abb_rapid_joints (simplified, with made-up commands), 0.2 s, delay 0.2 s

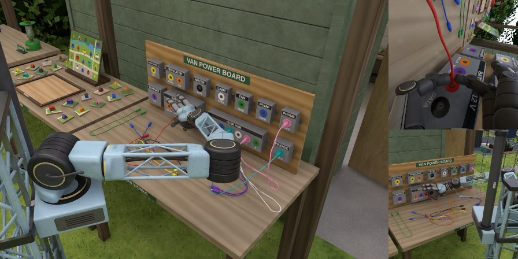R joints 22 90 75 104 -39 16 -68, 609 538 109, -11 91 -40, -19 38 91, 7, tips 0 -18 158, 30 94 177, 0 12 161, -30 94 177. Torso joints 533. Base. Camera 178 -888 985, 29 79 -54, 94 -34 1
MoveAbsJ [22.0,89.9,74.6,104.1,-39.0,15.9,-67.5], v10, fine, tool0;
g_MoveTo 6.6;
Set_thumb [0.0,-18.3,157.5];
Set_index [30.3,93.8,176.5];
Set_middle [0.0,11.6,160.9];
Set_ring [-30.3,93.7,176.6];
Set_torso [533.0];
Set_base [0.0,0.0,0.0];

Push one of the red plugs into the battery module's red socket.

MoveAbsJ [21.1,90.5,75.0,102.4,-39.0,16.8,-67.9], v40, fine, tool0;
g_MoveTo 0.0;
Set_thumb [0.0,-8.2,152.4];
Set_index [30.3,93.3,176.9];
Set_middle [0.0,-7.3,148.8];
Set_ring [-30.3,93.5,177.0];
